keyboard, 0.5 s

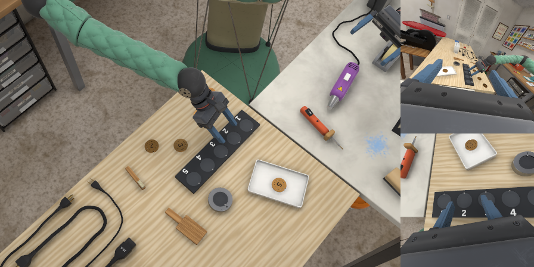R 117 1267 612, 55 75 -36, -54 -1 -84, 62. L 497 1012 756, -78 7 -62, -62 -13 77, 110. Camera 1324, 2 90 43, 100 -3 0

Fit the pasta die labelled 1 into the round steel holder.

R> a65 f12 w66 i1 q16 j2
